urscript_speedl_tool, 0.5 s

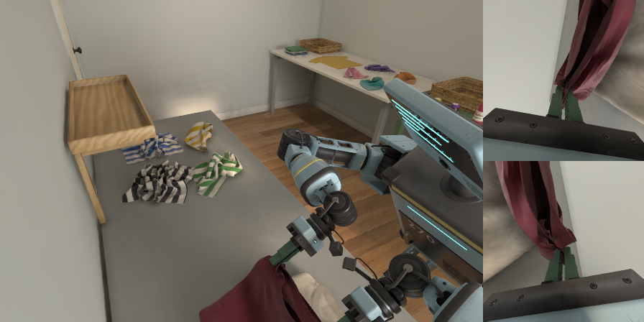R 88 613 459, -77 53 -35, -48 -85 -22, 6. L 169 610 272, -78 53 -33, 48 85 21, 7. Base. Camera 1611, 0 56 83, 100 0 0

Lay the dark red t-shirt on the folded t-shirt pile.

speedl(in_tool([0.002, -0.129, -0.027, 0.07, 0.01, 0.01]), a=5) # right
rq_move(255) # right
speedl(in_tool([0.000, 0.129, -0.024, -0.07, -0.01, -0.01]), a=5) # left
rq_move(255) # left
set_base([0.000, 0.000, 0.000])
